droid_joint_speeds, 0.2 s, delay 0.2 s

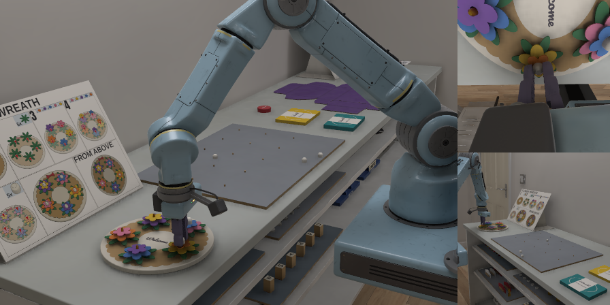R joints -36 43 12 101 -25 44 32, 438 363 45, 0 -1 -100, 21 -98 1, 12. Torso joints 493. Base. Camera -142 1138 563, 48 -81 -34, -86 -51 -3

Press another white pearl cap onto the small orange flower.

[0.00, 0.02, 0.03, -0.02, -0.04, 0.02, 0.04, 0.69, 0.001, 0.000, 0.000, 0.00]
